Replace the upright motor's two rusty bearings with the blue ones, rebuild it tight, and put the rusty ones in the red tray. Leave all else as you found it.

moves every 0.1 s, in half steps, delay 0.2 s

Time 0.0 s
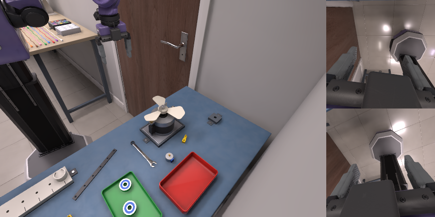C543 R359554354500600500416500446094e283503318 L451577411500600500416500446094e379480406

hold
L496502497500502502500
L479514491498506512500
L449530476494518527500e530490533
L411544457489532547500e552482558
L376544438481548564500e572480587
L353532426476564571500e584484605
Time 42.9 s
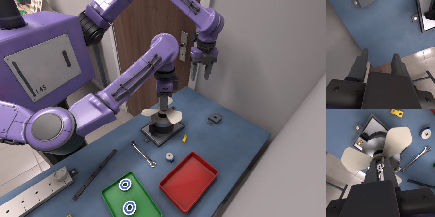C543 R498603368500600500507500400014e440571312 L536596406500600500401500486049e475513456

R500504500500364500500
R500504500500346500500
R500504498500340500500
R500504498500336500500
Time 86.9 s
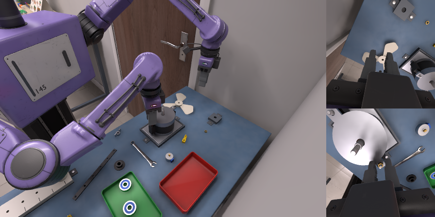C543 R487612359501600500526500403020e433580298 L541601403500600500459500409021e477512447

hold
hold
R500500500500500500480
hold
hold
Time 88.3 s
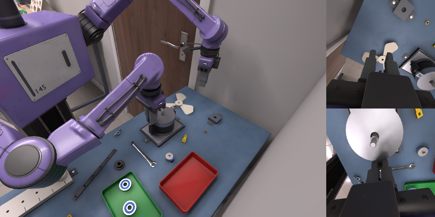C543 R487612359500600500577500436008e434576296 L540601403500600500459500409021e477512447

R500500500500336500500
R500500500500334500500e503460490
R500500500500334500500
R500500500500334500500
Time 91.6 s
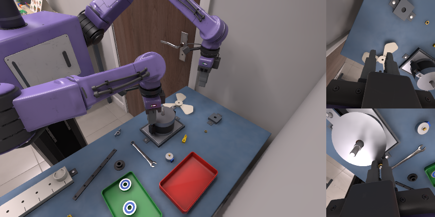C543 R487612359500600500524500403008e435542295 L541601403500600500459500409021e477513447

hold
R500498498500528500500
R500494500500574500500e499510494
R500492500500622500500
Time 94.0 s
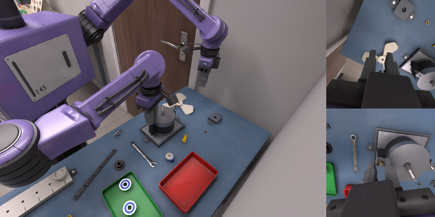C543 R487611358500600500557500582019e435562293 L540601403500600500459500409021e477513447

R498500500500676500500
R498502500500676502500
R500502500500676502500
R500502500500676502500
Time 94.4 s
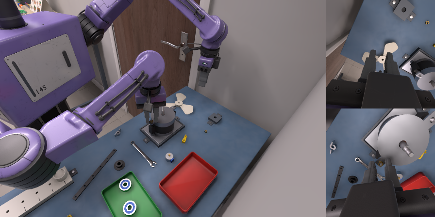C543 R487610359500600500600500507019e435568293 L540601403500600500459500409021e477513447

R500500500498674500500
R500502500498652500500
R500508500498612500500
R500510500500570500500
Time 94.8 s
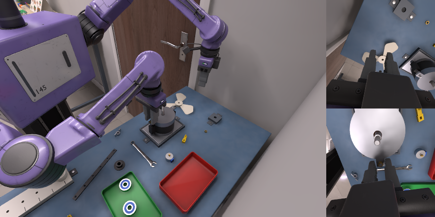C543 R487611359500600500568500427019e434575296 L540601403500600500459500409021e477513447

hold
hold
hold
hold
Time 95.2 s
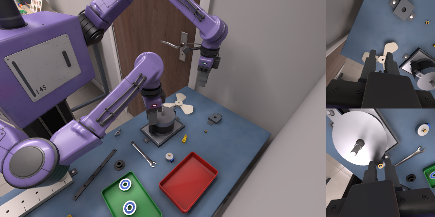C543 R487612359500600500526500403019e434579297 L540601403500600500459500409021e477513447

hold
R500500500500500500480
hold
hold
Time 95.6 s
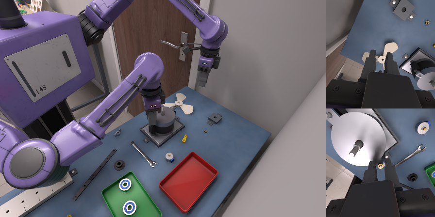C543 R487612359500600500524500403019e434579297 L540601403500600500459500409021e477513447

hold
R500500500500492500500
R500500500500454500500
R500500500500408500500
R500500500500368500500
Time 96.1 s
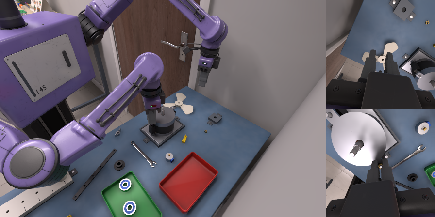C543 R487612359500600500525500403008e434579298 L540601403500600500459500409021e477513447

R500500500500348500500
R500500500500338500500
R500500500500336500500
R500500500500336500500
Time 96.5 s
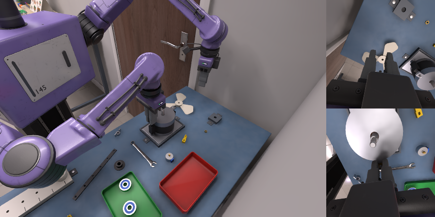C543 R487612359500600500576500435008e434575296 L540601403500600500459500409021e477513447

R500500500500336500500e503460490
R500500500500334500500
R500500500500334500500
R500500500500334500500
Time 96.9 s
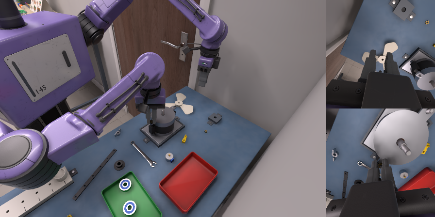C543 R487612359500600500599500513008e435569294 L540601403500600500459500409021e477513447

R500500500500334500500
R500498500500336500500
R500498500500336500500
R500498500502336500500e500470498
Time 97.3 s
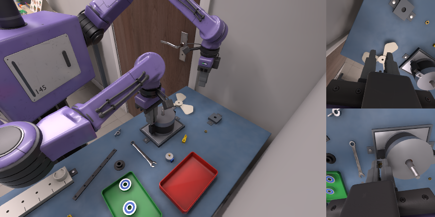C543 R487612359500600500556500583008e435563293 L540601403500600500459500409021e477513447

R500498500502334500500
R500498500502334500500
R500498500500334500500
R500498500500334500500
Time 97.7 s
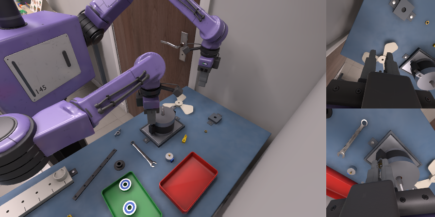C543 R487612359500600500477500597008e435557292 L540601403500600500459500409021e477513447

R500498502500334500500
R500498502502334500500
R500498502502334500500
R500498502502334500500
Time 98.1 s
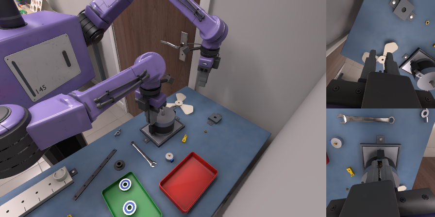C543 R487612358500600500412500548008e435552293 L540601403500600500459500409021e477513447

R500498502502334500500e498480502
R500498502500334500500
R500498502500336500500
R500498502500336500500
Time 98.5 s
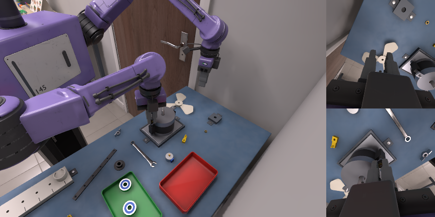C543 R487612358500600500406500466008e435548293 L540601403500600500459500409021e477513447

R500498502500334500500
R500498502502334500500
R500498502502342500500
R500498502500380500500
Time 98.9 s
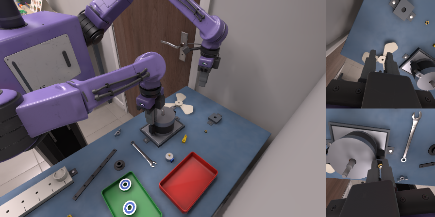C543 R487612358500600500462500408008e435545294 L540601403500600500459500409021e477513447

hold
hold
hold
hold
